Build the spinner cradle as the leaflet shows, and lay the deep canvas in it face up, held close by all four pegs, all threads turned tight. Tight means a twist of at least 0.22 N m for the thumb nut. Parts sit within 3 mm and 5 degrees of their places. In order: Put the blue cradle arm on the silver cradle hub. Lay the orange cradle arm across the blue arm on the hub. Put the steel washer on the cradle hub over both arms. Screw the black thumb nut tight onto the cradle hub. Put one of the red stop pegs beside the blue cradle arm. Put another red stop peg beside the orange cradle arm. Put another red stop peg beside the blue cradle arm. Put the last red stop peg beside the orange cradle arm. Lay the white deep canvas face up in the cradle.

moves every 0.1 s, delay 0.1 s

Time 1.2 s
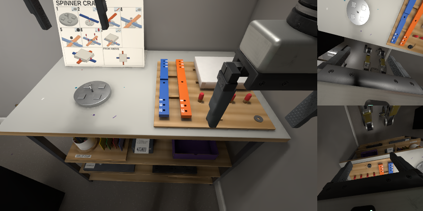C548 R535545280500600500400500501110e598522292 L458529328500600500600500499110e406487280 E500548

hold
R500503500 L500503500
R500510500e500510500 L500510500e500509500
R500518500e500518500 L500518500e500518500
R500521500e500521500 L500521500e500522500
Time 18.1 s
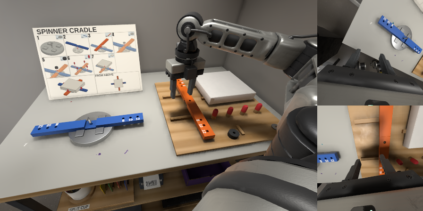C540 R523576353500600500596500528056e586533325 L403562287504594534588481544056e386506198 E460540

R516502504500508500500
R506501502500503499500
hold
hold
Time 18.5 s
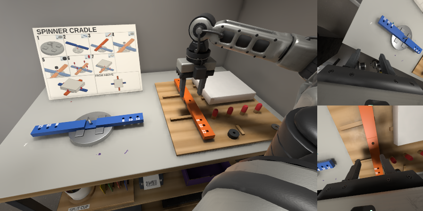C540 R529577354500600500599500517056e592532320 L403562287504594534588481544056e386506198 E460540

hold
R506509501
R512520502
R512527502
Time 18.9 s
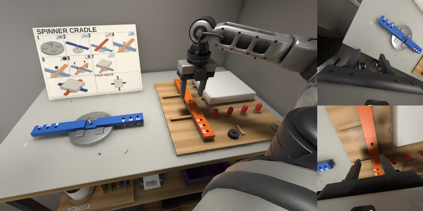C540 R531579355501600500599499517056e592532319 L403562287504594534588481544056e386506198 E460540

R507528501
R503524500
R501518500
R501510500
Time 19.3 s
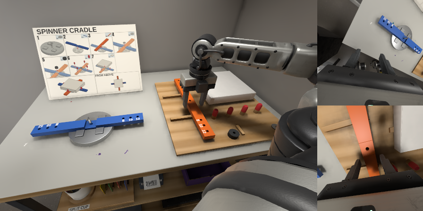C540 R534590355500600500599500517056e595533317 L403562287504594534588481544056e386506198 E460540

hold
hold
hold
R499499500500500501460
R499499500500500501460
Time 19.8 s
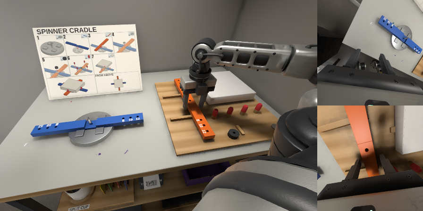C540 R534592355500600500599500517056e595533317 L403562287504594534588481544056e386506198 E460540

R500500501500500500460
R500500501500500500490
R500494500500500500490
R500482500500500500490
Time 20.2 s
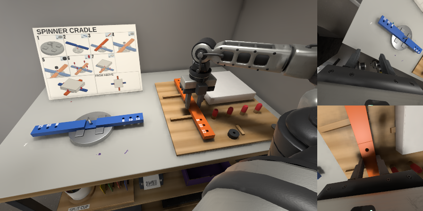C540 R534592355500600500599500517036e595533317 L403562287504594534588481544056e386506198 E460540

R493471496
R480466490
R465472484
R453486478e471502526
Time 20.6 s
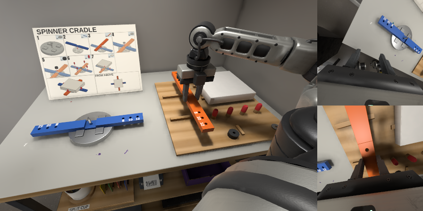C540 R528580352500600500599500517036e593533319 L403562287503594534588481544056e386506198 E460540

R446496476e463501529
R444499477
R444500479
R443500481
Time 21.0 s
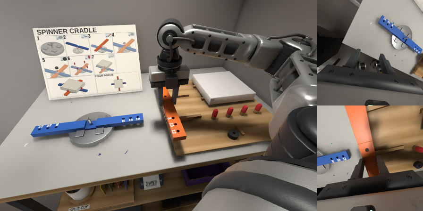C540 R505578342500600500599500517036e578534330 L403562287503594534588481544056e386507198 E460540

R442499483
R442499484
R442500484
R442502484
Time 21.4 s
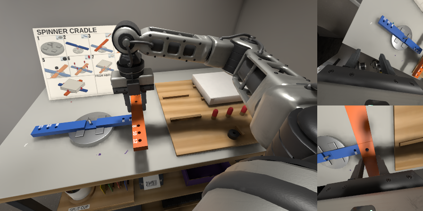C540 R480578335500600500599500517036e553536339 L403562287503594534588481544056e386507198 E460540

R445505485
R451508487
R462509490
R476508494
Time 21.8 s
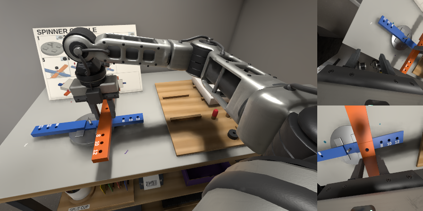C540 R457581329500600500599500517036e529537339 L403562287503594534588481544056e386507198 E460540

R487505497
hold
hold
hold
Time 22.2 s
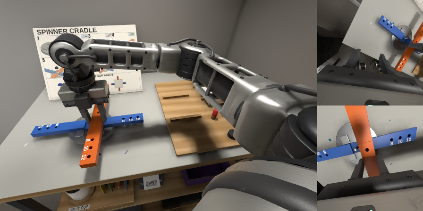C540 R452583328500600500599500517036e522538338 L403562287503594534588481544056e386507198 E460540

hold
R490503498
R480506496501499500500
R478506495
